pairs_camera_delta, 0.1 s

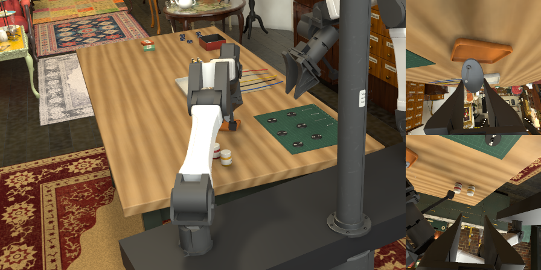R 252 -118 1493, -65 76 2, 48 44 -76, 36. L 78 -80 1682, -2 24 97, -99 14 -6, 33. Camera 1526, -9 -90 -43

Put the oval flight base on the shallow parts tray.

R: rotation rx=-0.1 ry=-0.1 rz=+0.0 grip=-1 | L: position x=-1 y=+2 z=+8 grip=-5
